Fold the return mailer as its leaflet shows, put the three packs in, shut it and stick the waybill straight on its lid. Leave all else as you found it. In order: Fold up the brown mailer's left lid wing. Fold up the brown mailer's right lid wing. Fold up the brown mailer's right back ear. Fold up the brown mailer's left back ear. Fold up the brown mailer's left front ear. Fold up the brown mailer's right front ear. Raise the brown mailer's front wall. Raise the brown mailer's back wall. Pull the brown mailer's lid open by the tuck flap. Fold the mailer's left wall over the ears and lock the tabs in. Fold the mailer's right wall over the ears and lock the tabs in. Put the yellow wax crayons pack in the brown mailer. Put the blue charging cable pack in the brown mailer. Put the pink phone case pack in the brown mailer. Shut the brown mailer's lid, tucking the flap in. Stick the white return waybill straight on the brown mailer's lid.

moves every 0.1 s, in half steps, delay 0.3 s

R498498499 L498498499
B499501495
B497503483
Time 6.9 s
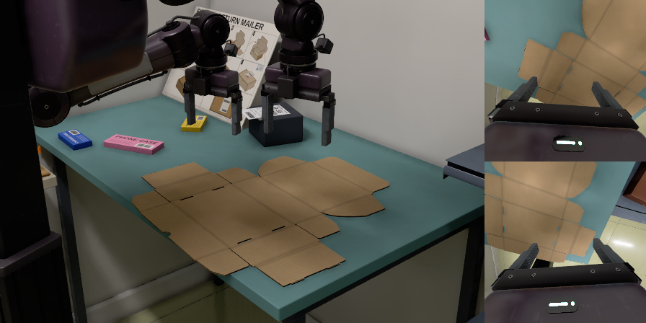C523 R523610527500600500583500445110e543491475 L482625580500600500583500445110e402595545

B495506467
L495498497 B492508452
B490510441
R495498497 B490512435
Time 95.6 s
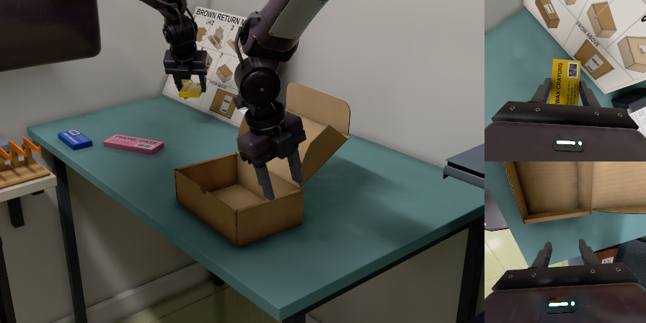C523 R516629513521597514581474553054e527518446 L463632677507585552599500486056e398531618

L498492404500516500500
L498492391503520499500
L499496389503520499500
L499500389500520500500e484494501
L502500393497520501500e493494501
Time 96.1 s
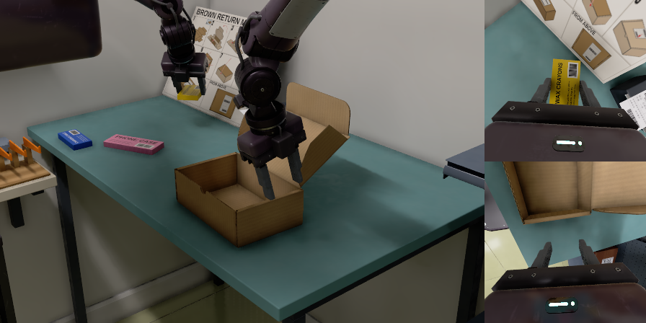C523 R516629513521597514581474554054e527518446 L463631667510585552598500480056e393530619

L502498393500520500500e496500500
L501500390500520500500e503504499
L501498390500520500500
L503498391500520500500
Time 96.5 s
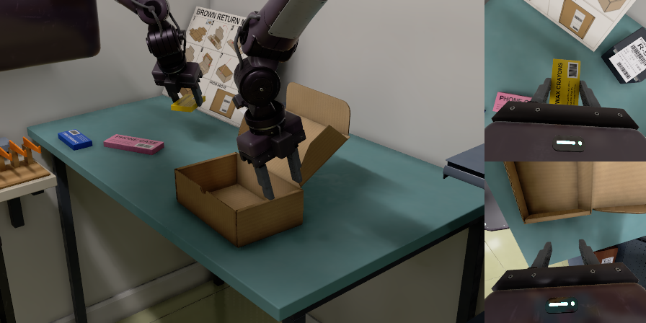C523 R516629512521597514581474553054e527518446 L463631643518585550594500465056e387528619

L504500392500518500500
L511500392500518500500e539518496
L515500392500520500500e545522494
L519498394500520500500e535542486
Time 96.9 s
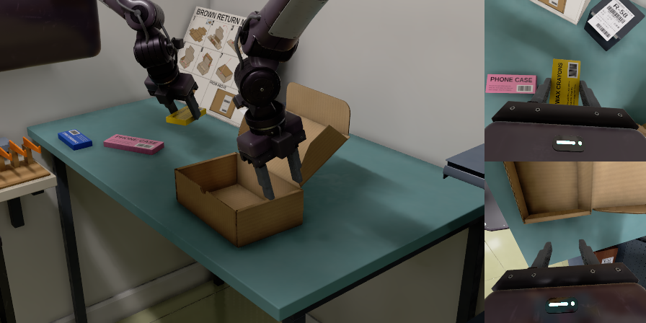C523 R516629512521597514581474553054e527518446 L463631619526585547587500451056e387530619

R499498497 L522500396500520500500e524564476
L529500396500520500500e525574470
L540498401500520500500e529578461
L549498406500520500500e533576454
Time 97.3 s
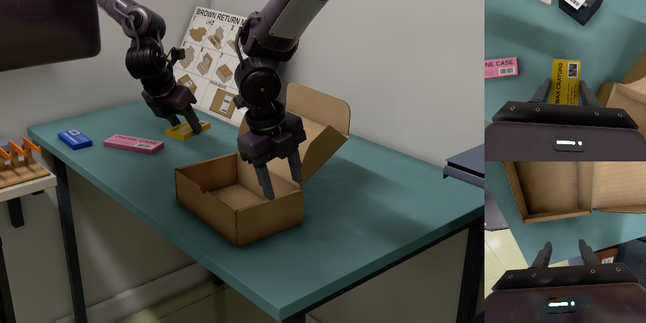C523 R516629512521597514581474553054e527518446 L468631592533585542578500437056e396540615

L554500408500520500500
L560500411500518500500
L561500412500518500500
L558506414500518500500e571518456
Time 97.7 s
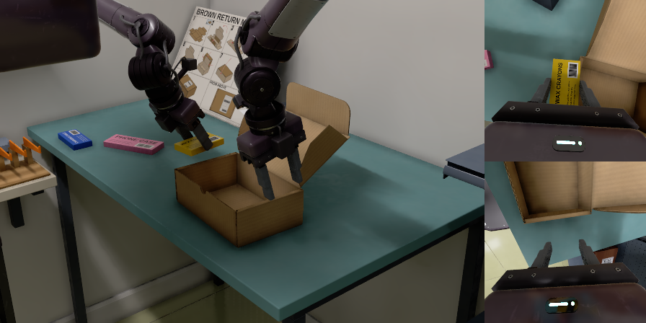C523 R516629512521597514581474553054e527518446 L476631573538585537569501427056e401553609

L546532431498512499500
L531558453
L513564477
L501560494e533486491
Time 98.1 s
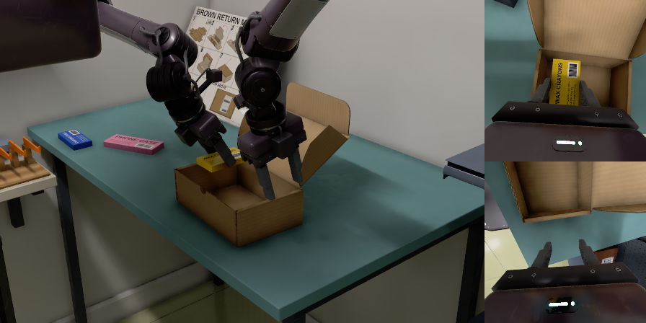C523 R517629512521597514581474553054e527518446 L491633551543585530557501418056e418562596

L496560503
L496556503
L497542501
L497526501500500500515
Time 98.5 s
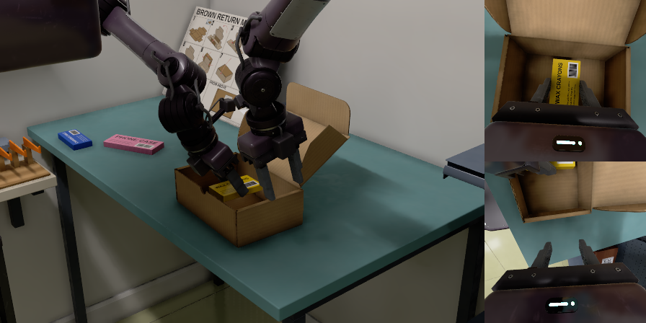C523 R516629512521597514581474553054e527518446 L494648546544585530556500417056e426560592

L496510500
hold
L497500501
hold
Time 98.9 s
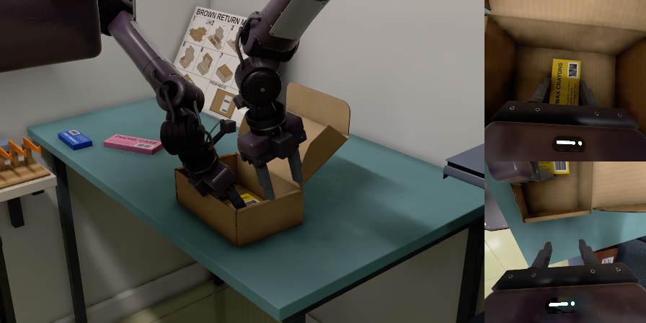C523 R517629512521597514581474553054e527518446 L494656547544585530556500417056e428561590

hold
hold
hold
hold
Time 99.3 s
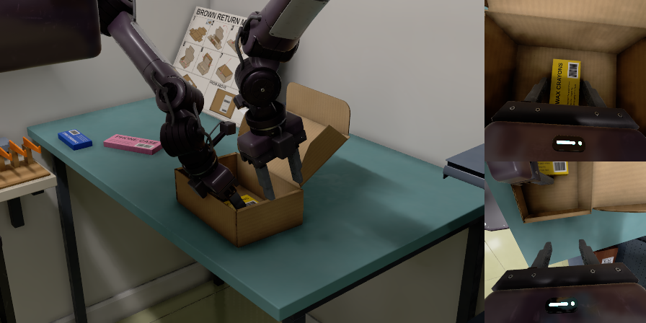C523 R517629512521597514581474553054e527518445 L494656547543585530556500417071e428561590

hold
R496498503 L496500503
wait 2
L497500501
hold
L497492501
L498462499e495492511
L498430499e485494517
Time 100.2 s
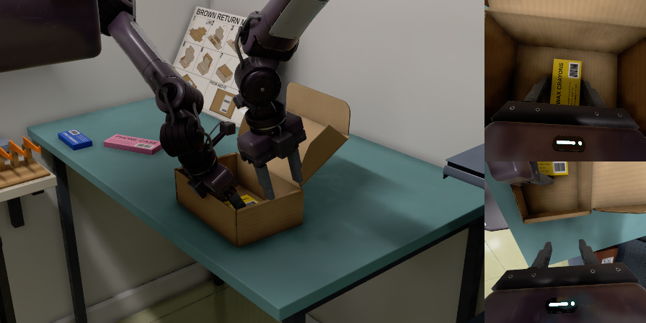C523 R516629512521597514581474553054e527519446 L494657547543585530556500417071e428561591

L498416499
L493416506502502501505
R497498501 L478426532502512505500
L459442560503524512500e452468555
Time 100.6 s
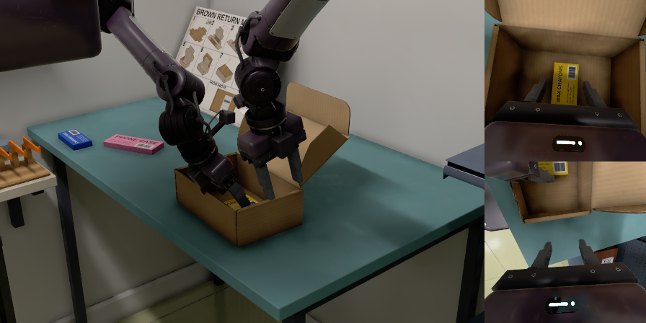C523 R516629512521597514581474553054e527518446 L494648547544585530556500417071e426560593

L445466580504528515500e447442570
L440484589504528515500
L439494588501530516500
L436498585501530516500
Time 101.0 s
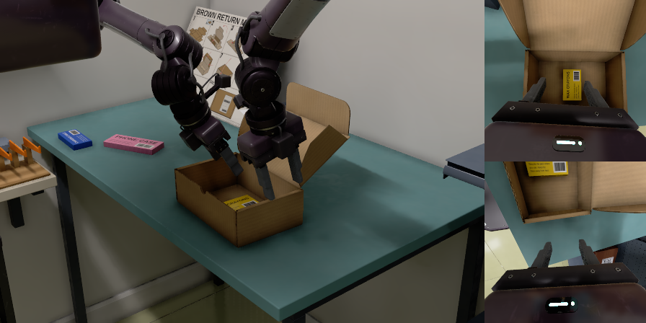C523 R516629512521597514581474553054e527519446 L488631556542587526545504411076e413555604

L432502583504528515500
L430506580504528515500e419446526
L427508576502530514500e422446516
L423510574501530516500
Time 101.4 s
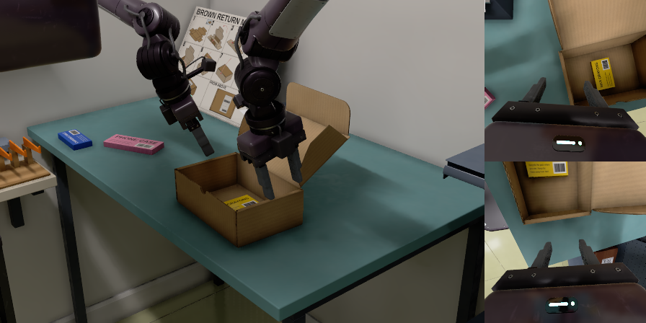C523 R516629513521597514581474553054e527519446 L474630576536591518523510403076e394541615

L420510571503528517500
L419512568504528515500
L420512566502530514500
L418514566502530514500
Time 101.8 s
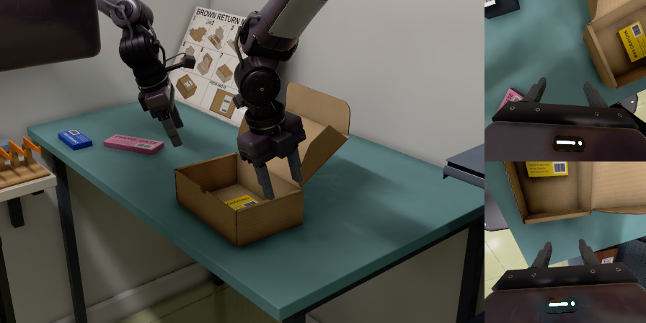C523 R516629513521597514581474553054e527518446 L457633593529595513499513401076e376531617

L418514567504530515500
L417514565504528515500
L416514562503528517500
L416516562503530517500
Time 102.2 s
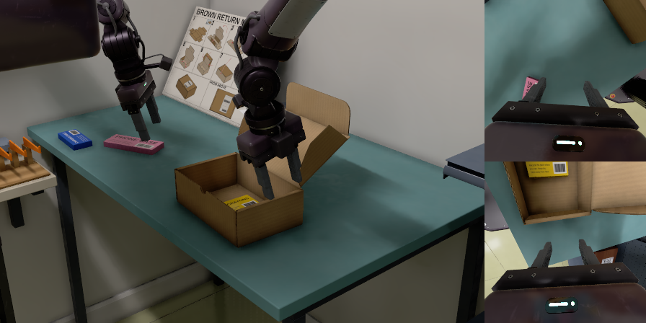C523 R516629513521597514581474553054e527518446 L440636608521597509475514404076e363525615

L417516560504530515500
L417514560504528515500
L417514560504528515500
L417514560502530514500
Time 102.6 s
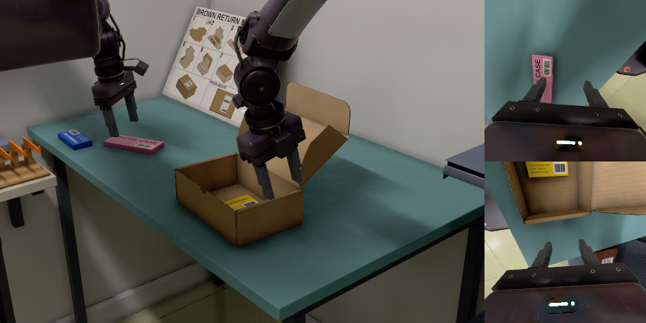C523 R516629513521597514581474553054e527518446 L421639623511599508453512413076e356521612

L417514560502530514500
L417514560504528515500
L416514562504528515500
L423512557504528515500
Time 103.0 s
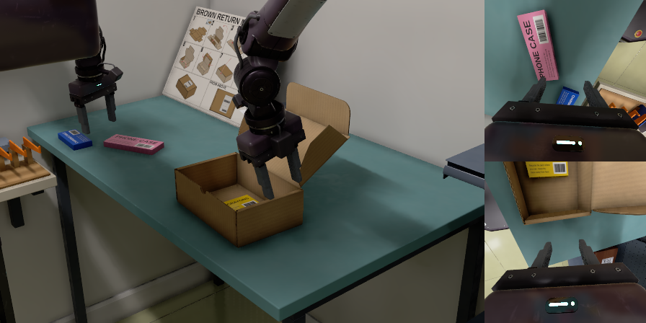C523 R516629513521597514581474553054e527518446 L402643637501600508433507426076e353520611

L453506533502518510500
L485500508
hold
hold
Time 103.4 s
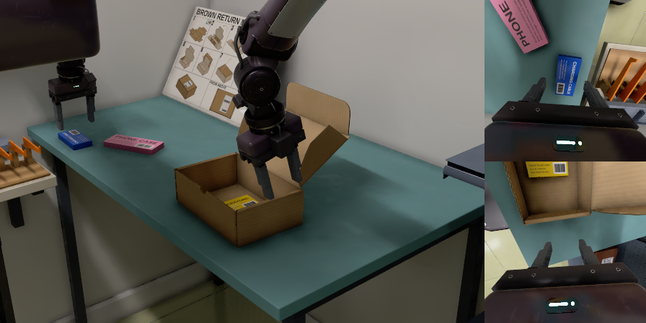C523 R516629513521597514581474553054e527518446 L386646649493599511420501440076e353520611

hold
hold
R500500496 L502498496
L503498495
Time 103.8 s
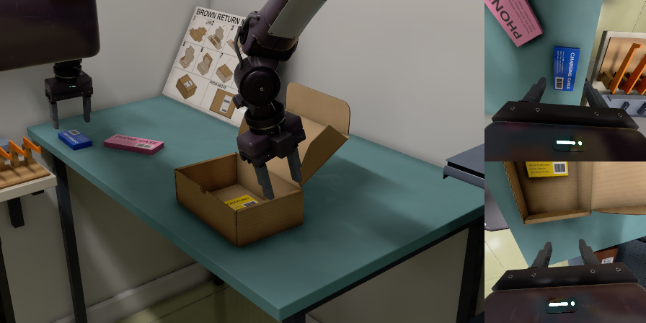C523 R516629513521597514581474553054e527518446 L384646651492599511419500442076e353520611

hold
hold
R501498498
L499502497502500501488
L502526496
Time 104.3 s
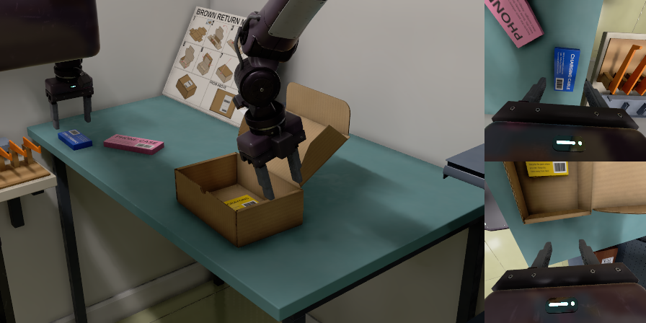C523 R516629512521597514581474554054e527519446 L385646650492599511419500442076e353520611

L506550496e537526515
L506550496e541526517
L503534499501500498500
L499516497
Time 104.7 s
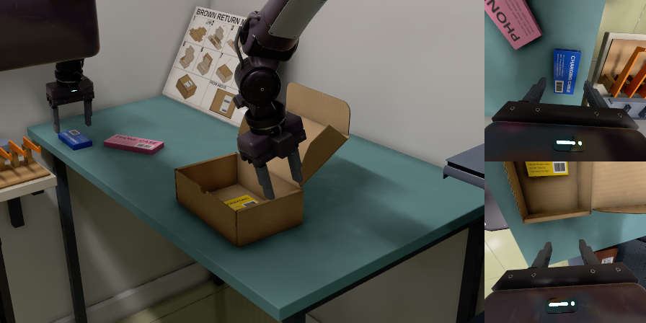C523 R516629513521597514581474553054e527518446 L385653650491599511419500442075e357524612

hold
hold
L499498497500500500484
hold
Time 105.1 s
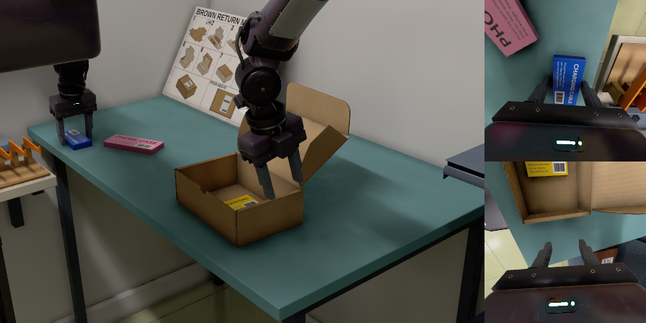C523 R516629513521597514581474553054e527519445 L386658650492599512419500442064e360526614

hold
R499500497
hold
hold
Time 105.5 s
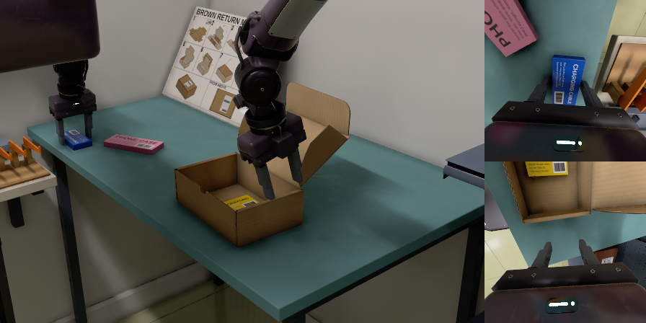C523 R517629513521597514581474553054e527519445 L386658650492599511419500442054e360526614

L499492497
L499454497
L499410497
L499390497
L499394497
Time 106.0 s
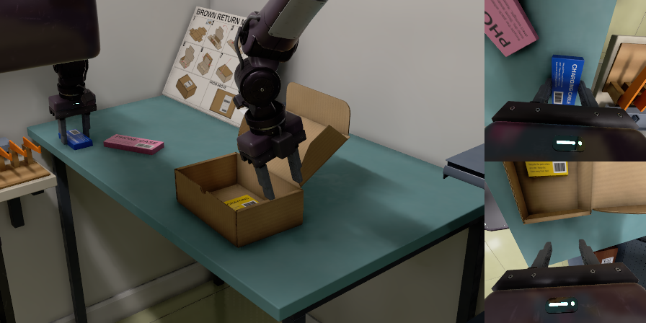C523 R516629513521597514581474554054e527519445 L386656650492599511419500442051e357524613

L499430497
hold
hold
hold
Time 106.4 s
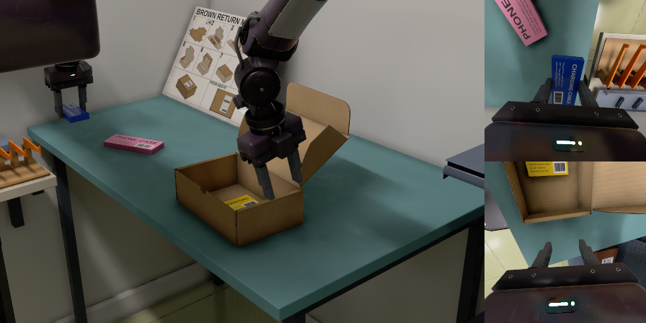C523 R516629512521597514581474553054e527519445 L386636650492599512419501442051e347517608

hold
hold
R498498495
L500496496
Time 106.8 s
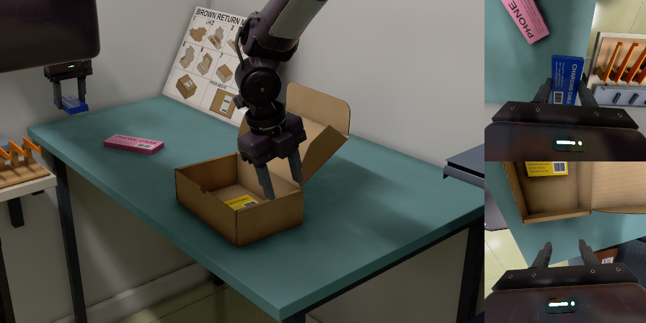C523 R517629513521597514581474553054e527519446 L386633650492599511419500442051e346516607

hold
hold
hold
hold
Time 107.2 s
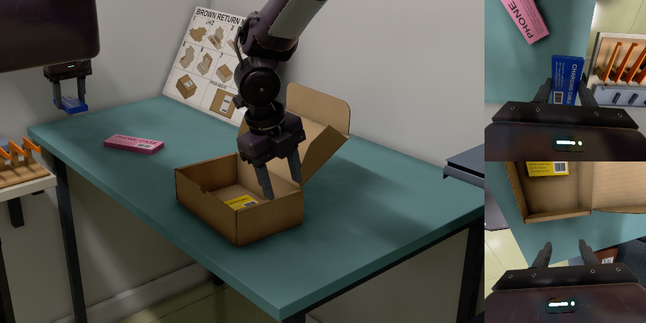C523 R516629512521597514581474553054e527519445 L386633650492599511419500442051e346516607

L531492466
L565488436
L580488425
L580494423
L580498425500502500500
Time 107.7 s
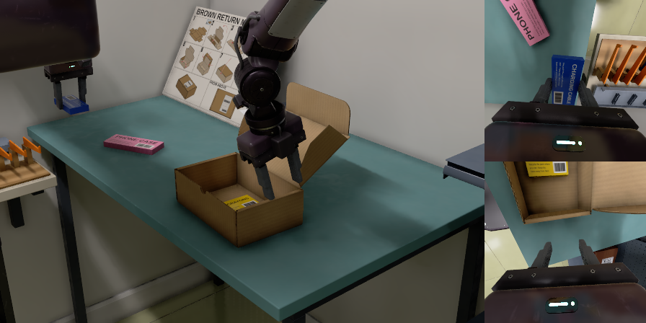C523 R516629513521597514580474554054e527519445 L390632645492599511419500442051e347516607

R499498497 L579498426
L577498426
L578498424e571520529
L578498424
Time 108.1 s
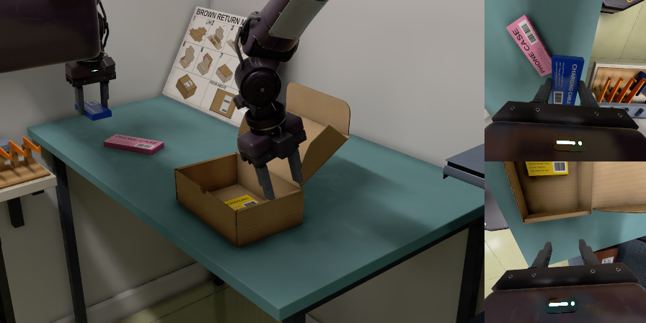C523 R516629512521597514581474553054e527519445 L409631629492599512418500443051e355520612

L579496426
L578498424
L579498426
L577498426500502500500
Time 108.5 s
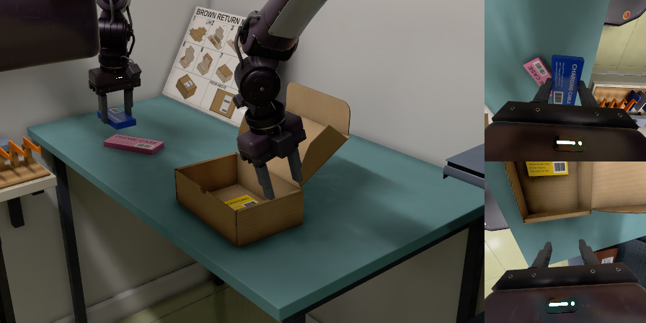C523 R516629512521597514581474553054e527518445 L426631613492599512418500443051e372525617

L577498426e605522496
L578500424e617506491
L580498425e623490483
L579498426e624482472
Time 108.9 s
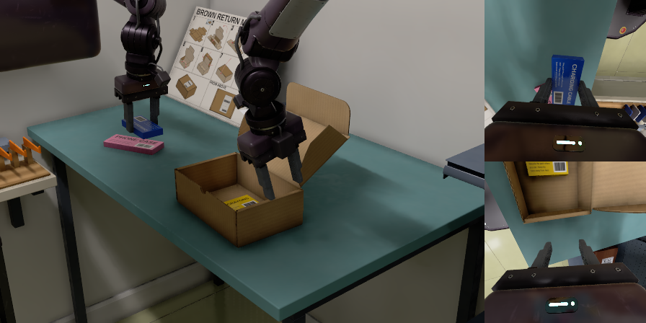C523 R516629512521597514581474553054e527518445 L444631596492599512418500443051e393532618

L577498426e621480459
L574498427e610486450
L577498426e600488443
L575500425e592492435
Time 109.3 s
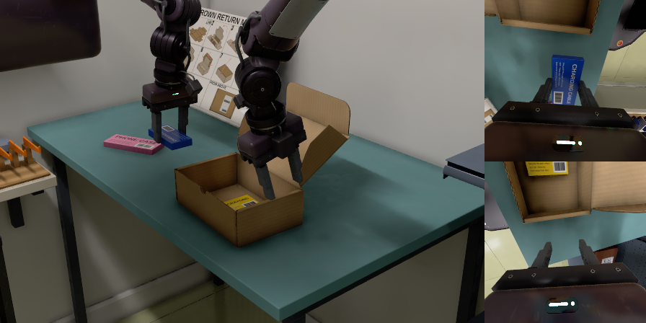C523 R517629512521597514581474553054e527519445 L462632580492599512418500443051e421529612

L575500425e581502430
L575500425498502499500e570514427
L570504427e563518421
L551532438
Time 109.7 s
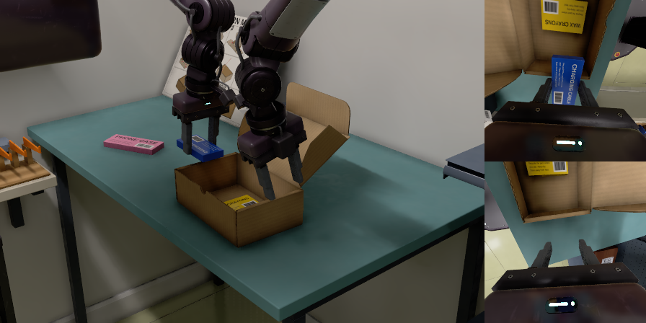C523 R517629512521597514581474553054e527518445 L477632565492599512418500443051e437527602

L533560454
L513582477
L502588496
L496564503
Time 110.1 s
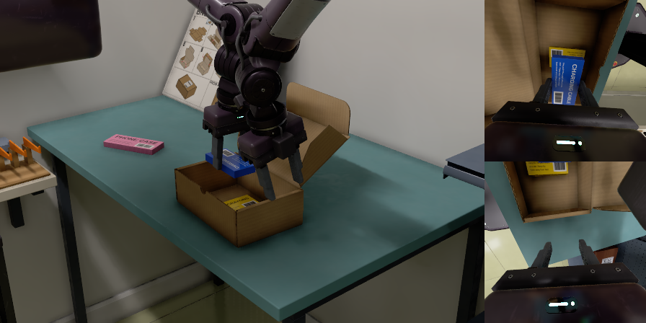C523 R517629512521597514581474553054e527518445 L492635550491599512417499444051e450531585

L496532503501500498514
L497512501
L496502500
hold
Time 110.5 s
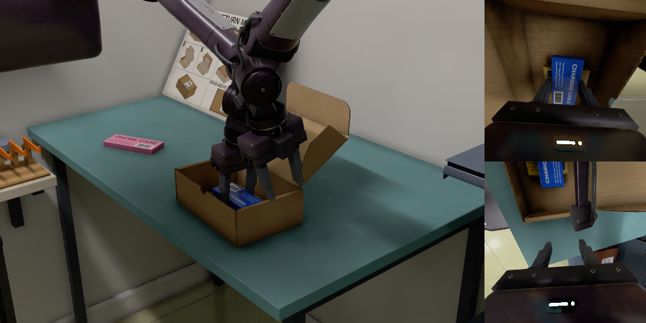C523 R517629512521597514581474553054e527518445 L494652547492599511417499444051e452541576

hold
hold
hold
hold
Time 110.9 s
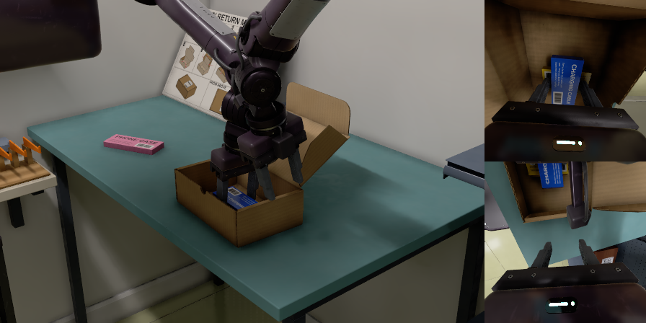C523 R517629512521597514581474553054e527518445 L494654547492599512417500444065e452542575

hold
hold
R496498503 L496498505
R496498505
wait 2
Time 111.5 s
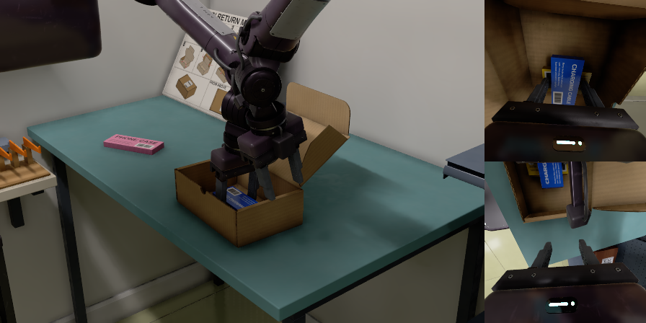C523 R517629512521597514581474553054e527518446 L494654547492599512417500444065e452542576

hold
L497468501
L497436501
L497424501
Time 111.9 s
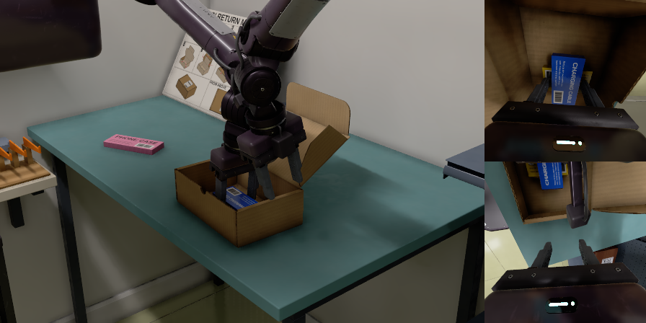C523 R516629513521597514581474553054e527519446 L494654547492599512417500444065e452542576

L493426506500498500517
L477434531498494499500
L459446560498490499500e462456571
L445466580497486496500e451454576
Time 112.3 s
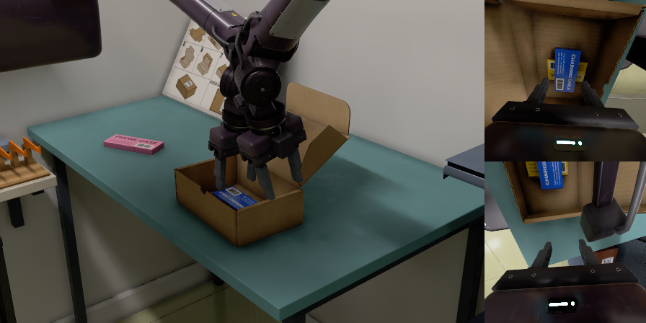C523 R516629512521597514581474553054e527519446 L494641547493599512417500444065e451536581

L438484586497486496500e438466575
L435494587496486498500
L437498587498486499500
L437502587499486497500
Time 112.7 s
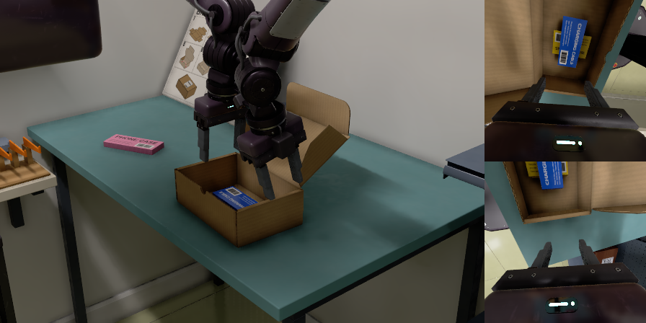C523 R516629513521597514581474553054e527519446 L483631564494599510423501436082e440525600

L437508587497486496500
L436512585496486498500
L434514584498486499500
L436516585499486497500
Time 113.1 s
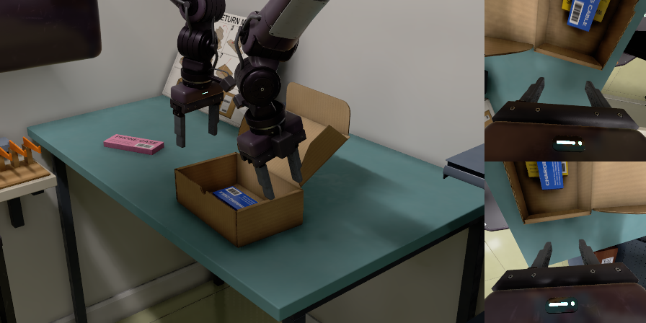C523 R516629513521597514581474553054e527519446 L469631584495600507431501428082e420523613

L435518582497486496500
L435520582497488496500
L435522582499486497500
L436524580499486497500
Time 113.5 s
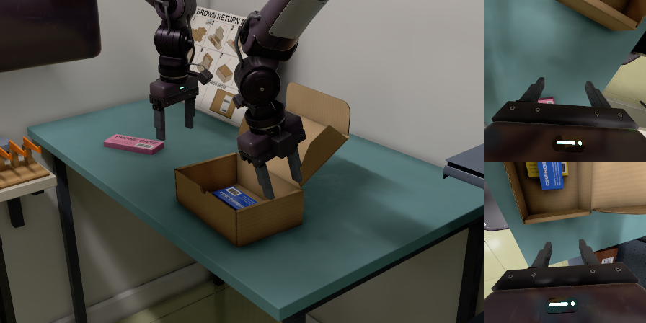C523 R516629513521597514581474553054e527519446 L455635602496600504439501421082e400523619

L434524579499486497500e447498500
L434524579499486497500e459496498
L437524579497486496500
L437524579497486496500
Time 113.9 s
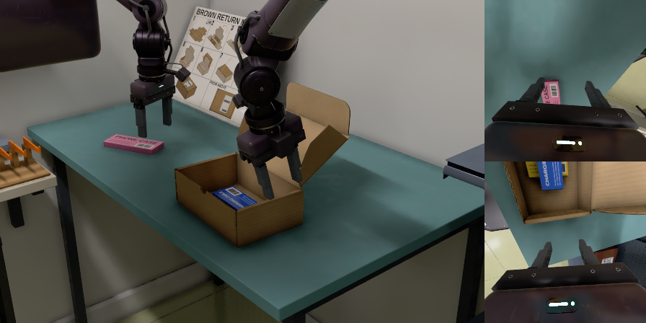C523 R516629513521597514581474553054e527519446 L441641621498600502448501415082e385523620

L439522573499488497500
L462512544
L490500513500498500500
L502496496
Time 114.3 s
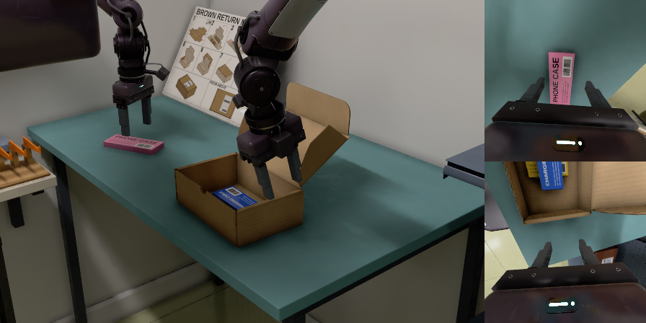C523 R516629513521597514581474553054e527519446 L427646639500600500457500410082e377524619

hold
hold
hold
R499500497 L499500497
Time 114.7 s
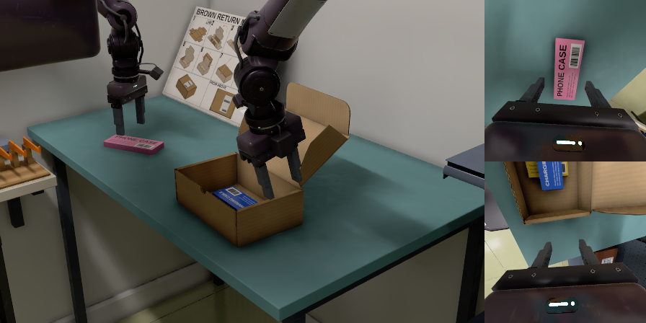C523 R516629513521597514581474553054e527519446 L425647641500600500458500409082e377524619

L500500496
hold
hold
hold
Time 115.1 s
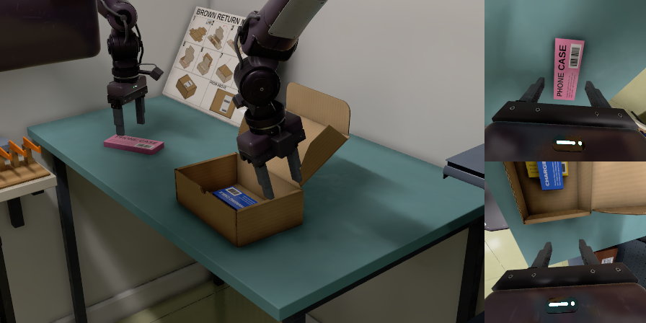C523 R516629513521597514580474554054e527519446 L425647641500600500458500409082e377524619

hold
L503526495501500498488
L506552492
L503550493
L502534496
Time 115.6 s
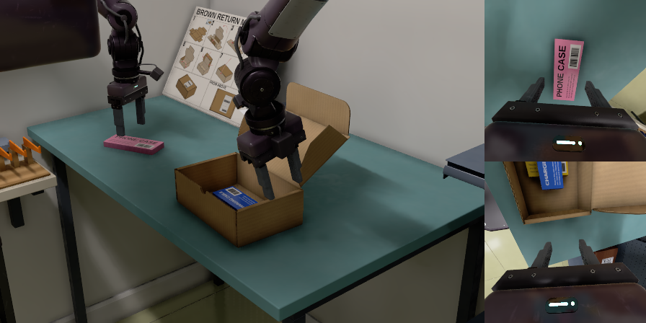C523 R516629513521597514581474553054e527519446 L425647640500600500458500409082e377524619

L500516496
hold
hold
L498496499500500500485
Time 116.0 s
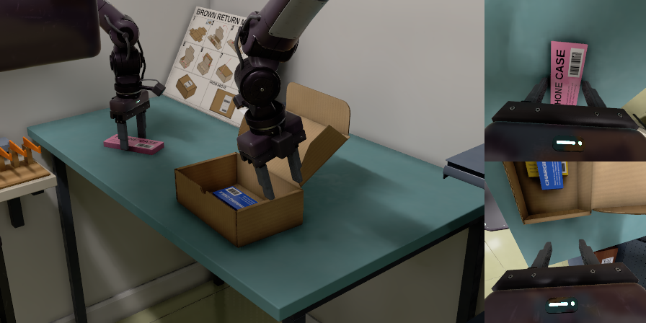C523 R516629513521597514581474553054e527519446 L426658640500600500458500409070e383530618

hold
L499498497
Le514496502
L499490497
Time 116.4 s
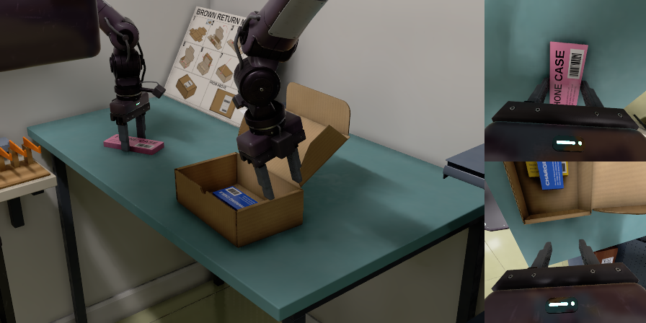C523 R516629513521597514581474553054e527519446 L426658640500600500458500409058e383530618

L499450497
L499408497
L499388497
L499394497
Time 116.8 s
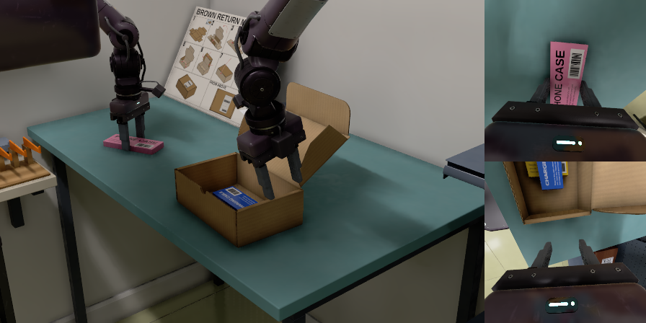C523 R516629513521597514581474553054e527519446 L426656639500600500458500409057e381527619

L499436497
L501478498
hold
hold
